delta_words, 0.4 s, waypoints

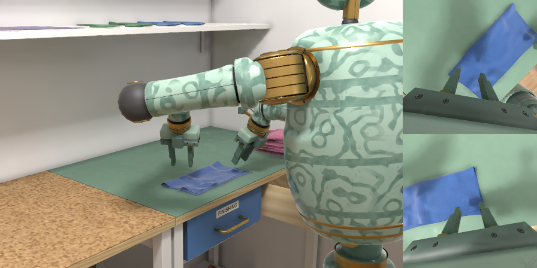R 127 457 1506, -36 88 32, 65 -1 76, 42. L -58 438 1406, 3 95 30, 99 1 -16, 42. Base. Camera 1312, 0 24 97, 100 0 0

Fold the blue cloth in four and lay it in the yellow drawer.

R left 7 near 16 tipaway 0 L left 2 up 2 away 27 tipnear 4 cw 28 tipleft 3 B500500500
